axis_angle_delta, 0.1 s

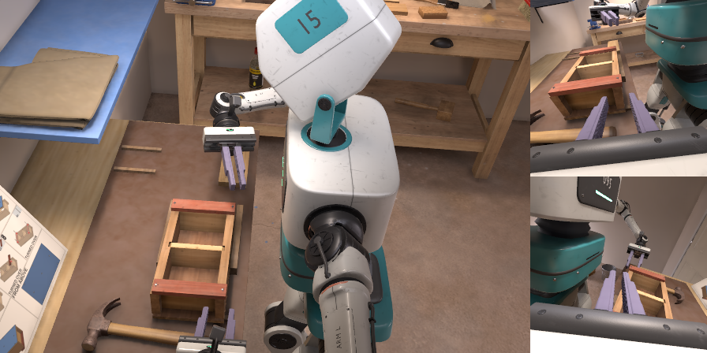R 248 -107 1036, -23 96 -19, 97 24 8, 14. L 263 196 929, -1 -92 -40, -100 1 0, 44. Base. Camera 201 921 1974, -1 -75 -66, -100 -4 6

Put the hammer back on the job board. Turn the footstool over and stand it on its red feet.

right position: 0.6 -1.4 -0.4; rotation: 0.07 0.27 -0.96 3.6
left position: 0.0 0.0 0.0
